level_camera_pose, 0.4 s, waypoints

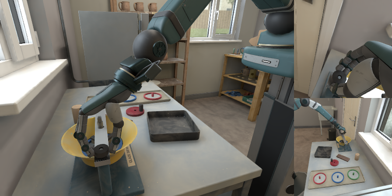R -95 216 271, 4 94 -33, -99 0 -12, 26, tips 15 26 124, 24 67 125, 6 67 126. Camera 1198, 0 36 93, 100 1 0
R476554318504594467401500488026t500500500i500500500m500500500

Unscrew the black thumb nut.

R476554318504595468401500486006t503532487i497482494m499483492
